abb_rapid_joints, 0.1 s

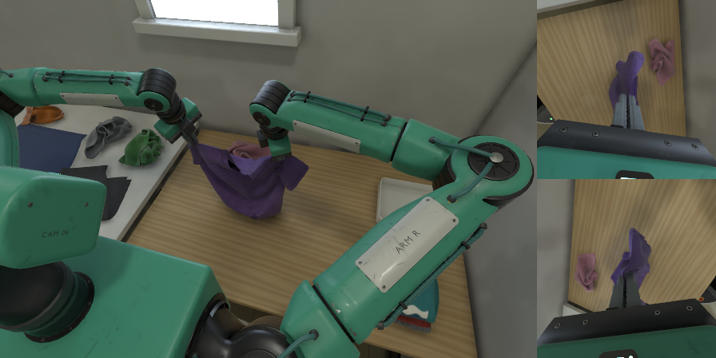R joints 111 40 -98 116 91 -84 139, 548 -141 328, 27 0 -96, -87 -44 -24, 3. L joints 112 37 -99 116 92 -83 142, 544 120 328, 27 0 -96, 86 -44 24, 2. Torso joints 626. Base. Camera 35 -288 871, 60 22 -77, 28 -96 -5
T_ROB_R: MoveAbsJ [111.0,40.1,-98.4,115.8,91.5,-83.7,139.4], vmax, fine, tool0;
T_ROB_R: g_MoveTo 2.5;
T_ROB_L: MoveAbsJ [111.7,37.0,-98.8,115.5,91.8,-83.4,141.9], vmax, fine, tool0;
T_ROB_L: g_MoveTo 2.4;
Set_torso [626.4];
Set_base [0.0,0.0,0.0];

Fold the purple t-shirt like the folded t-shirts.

T_ROB_R: MoveAbsJ [111.9,39.6,-97.4,112.9,91.1,-84.2,138.8], vmax, fine, tool0;
T_ROB_R: g_MoveTo 0.0;
T_ROB_L: MoveAbsJ [112.5,36.4,-97.8,112.5,91.9,-84.1,141.0], vmax, fine, tool0;
T_ROB_L: g_MoveTo 0.0;
